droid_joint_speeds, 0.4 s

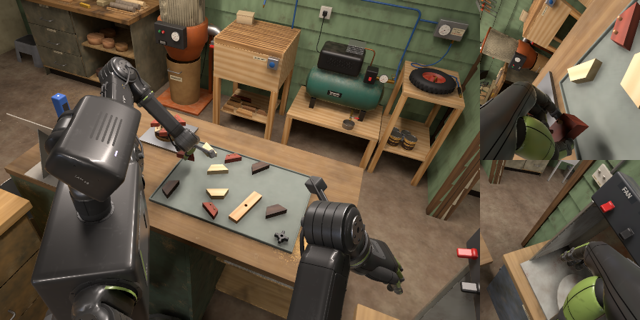R joints 114 46 -74 100 -98 98 -127, 490 -198 430, 0 0 -100, 100 0 0, 96, tips 15 -12 123, 21 106 124, 4 106 125, -13 107 122, -28 104 102. L joints 18 108 -61 125 -144 73 -71, 231 578 74, -25 22 -94, -45 -89 -9, 13, tips 15 -27 124, 15 -66 125, 6 -43 67, -10 -40 59, -21 -39 54. Torso joints 472. Base. Camera 185 -458 991, 18 72 -67, 98 -19 7

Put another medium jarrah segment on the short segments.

[0.00, -0.01, 0.00, -0.01, 0.00, 0.00, 0.00, 0.00, 0.000, 0.000, 0.000, 0.000, 0.000, 0.000, 0.000, 0.000, 0.000, 0.000, 0.000, 0.000, 0.000, 0.000, 0.000, 0.23, 0.71, -0.73, -0.28, -0.49, -1.43, -0.27, 1.00, 0.000, 0.000, 0.000, 0.000, 0.000, 0.000, 0.000, -0.001, -0.006, -0.001, -0.002, -0.003, -0.001, -0.003, -0.006, -0.002, 0.000, 0.000, 0.000]
